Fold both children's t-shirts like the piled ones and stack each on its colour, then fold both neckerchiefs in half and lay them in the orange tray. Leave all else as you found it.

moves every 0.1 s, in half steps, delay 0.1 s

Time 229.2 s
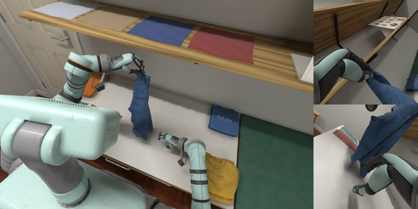C548 R518691354468591527431458559048t513509604i518569606m503569605e550686262 L490589370566570527435571473000t512468605i518458605m503459605e409633376

Re586444492
Re586432496
Re579426503
Re571422511
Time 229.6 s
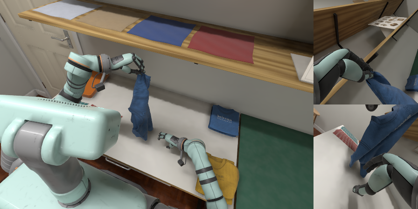C548 R518691354468591527431458559048t513509604i518569606m503569605e566675261 L490589370566570527435571473000t512468605i518458605m503459605e409633376

Re561420517
Re552418521
Re540426524
R499496498
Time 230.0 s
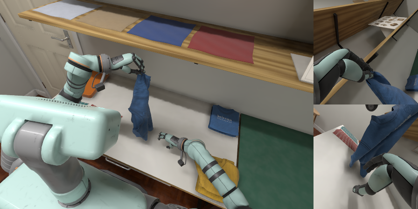C548 R519691354468591527431458559048t513509604i518569606m503569605e582653265 L490589370566570527435571473000t512468605i518458605m503459605e409633377

hold
hold
hold
R492498503492512505500t500497500i500503500m500503500
R488500508484522508500e502486518
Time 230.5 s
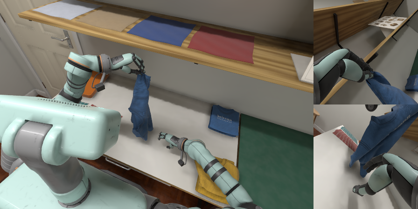C548 R519691354468591527431458559048t513509604i518569606m503569605e583652265 L490589369566570527435571473000t512468605i518458605m503459605e409632377

R488500510482524509500i500503500m500503500e501488521
R487500509480524510500
R487500509480524510500
R487498509480526510500
